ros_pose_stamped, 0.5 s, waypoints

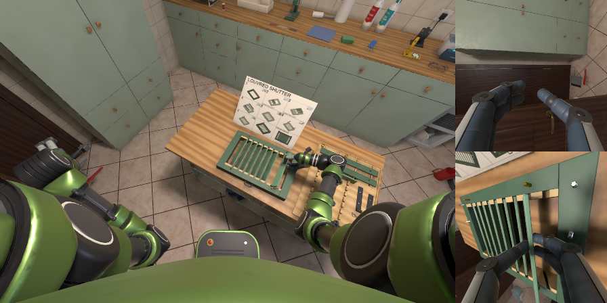R 513 -307 80, 23 48 -85, -39 -75 -53, 0, tips 0 -9 143, 12 8 146, -12 8 146. L 391 589 423, 64 72 -26, -20 -17 -96, 20, tips 0 19 146, 12 -18 147, -12 -18 147. Base. Camera 99 1 931, 49 1 -87, 2 -100 0
right_pose: {position: {x: 0.5133, y: -0.3075, z: 0.0796}, orientation: {x: -0.935, y: 0.223, z: -0.057, w: 0.271}}
right_gripper: {position: 0.0003}
right_thumb: {thumb_x: 0.0000, thumb_y: -0.0090, thumb_z: 0.1435}
right_index: {index_x: 0.0115, index_y: 0.0082, index_z: 0.1460}
right_middle: {middle_x: -0.0115, middle_y: 0.0084, middle_z: 0.1463}
left_pose: {position: {x: 0.3910, y: 0.5892, z: 0.4225}, orientation: {x: -0.736, y: 0.298, z: -0.205, w: 0.573}}
left_gripper: {position: 0.0201}
left_thumb: {thumb_x: 0.0000, thumb_y: 0.0189, thumb_z: 0.1456}
left_index: {index_x: 0.0115, index_y: -0.0183, index_z: 0.1471}
left_middle: {middle_x: -0.0115, middle_y: -0.0183, middle_z: 0.1471}
base: {forward: 0.0000, left: 0.0000, turn_left: 0.000}

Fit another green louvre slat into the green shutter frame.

right_pose: {position: {x: 0.5170, y: -0.3097, z: 0.0704}, orientation: {x: -0.937, y: 0.224, z: -0.053, w: 0.261}}
right_gripper: {position: 0.0000}
right_thumb: {thumb_x: 0.0000, thumb_y: 0.0160, thumb_z: 0.1285}
right_index: {index_x: 0.0115, index_y: -0.0157, index_z: 0.1330}
right_middle: {middle_x: -0.0115, middle_y: -0.0165, middle_z: 0.1323}
left_pose: {position: {x: 0.3911, y: 0.5891, z: 0.4225}, orientation: {x: -0.736, y: 0.298, z: -0.205, w: 0.573}}
left_gripper: {position: 0.0200}
left_thumb: {thumb_x: 0.0000, thumb_y: 0.0188, thumb_z: 0.1457}
left_index: {index_x: 0.0115, index_y: -0.0182, index_z: 0.1471}
left_middle: {middle_x: -0.0115, middle_y: -0.0182, middle_z: 0.1471}
